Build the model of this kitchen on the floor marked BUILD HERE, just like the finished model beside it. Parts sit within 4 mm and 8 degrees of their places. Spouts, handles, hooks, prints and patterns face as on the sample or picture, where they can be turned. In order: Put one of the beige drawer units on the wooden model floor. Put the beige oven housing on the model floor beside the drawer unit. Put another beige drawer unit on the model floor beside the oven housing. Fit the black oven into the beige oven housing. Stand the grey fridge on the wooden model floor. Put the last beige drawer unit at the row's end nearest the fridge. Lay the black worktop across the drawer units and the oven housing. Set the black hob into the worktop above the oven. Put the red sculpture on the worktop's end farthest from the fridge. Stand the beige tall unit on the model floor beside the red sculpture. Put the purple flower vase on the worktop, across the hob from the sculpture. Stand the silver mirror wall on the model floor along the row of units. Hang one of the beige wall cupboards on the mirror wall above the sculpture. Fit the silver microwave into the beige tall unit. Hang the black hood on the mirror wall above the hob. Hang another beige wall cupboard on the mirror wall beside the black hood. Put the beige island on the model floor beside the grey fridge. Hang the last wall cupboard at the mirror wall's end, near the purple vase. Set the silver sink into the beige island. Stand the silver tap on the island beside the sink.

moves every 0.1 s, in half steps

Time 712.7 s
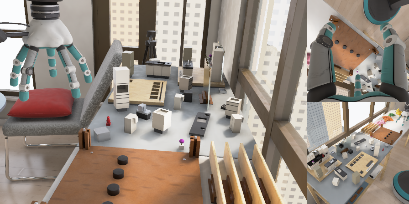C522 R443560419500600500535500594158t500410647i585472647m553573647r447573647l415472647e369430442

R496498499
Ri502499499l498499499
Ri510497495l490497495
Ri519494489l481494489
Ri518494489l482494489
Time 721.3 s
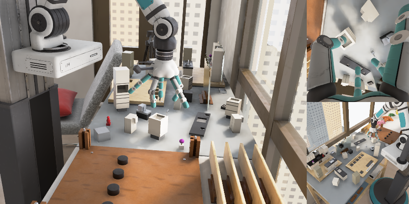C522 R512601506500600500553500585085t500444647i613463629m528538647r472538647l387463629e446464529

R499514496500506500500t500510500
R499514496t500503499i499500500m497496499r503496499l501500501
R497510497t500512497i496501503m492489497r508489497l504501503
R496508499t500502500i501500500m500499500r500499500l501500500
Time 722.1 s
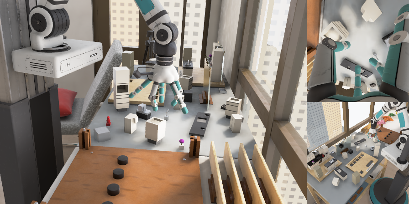C522 R512605505500600500555500584071t500456646i613463629m526535646r474535646l387463629e448466528

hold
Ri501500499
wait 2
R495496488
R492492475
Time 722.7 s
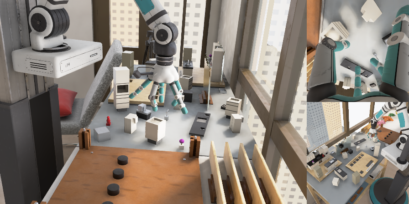C522 R512605504500600500555500584074t500455646i611464631m527536646r473536646l388464630e448466527

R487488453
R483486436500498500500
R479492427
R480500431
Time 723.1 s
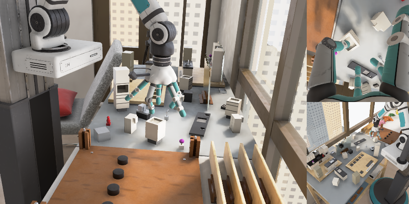C522 R509603492500600501554500584074t500455646i611464631m527536646r473536646l388464630e446466523

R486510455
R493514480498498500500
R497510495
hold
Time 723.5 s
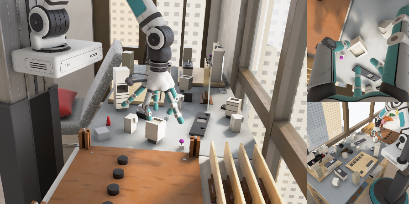C522 R507605486500600500553500585074t500455646i611464631m527536646r473536646l388464630e447468519

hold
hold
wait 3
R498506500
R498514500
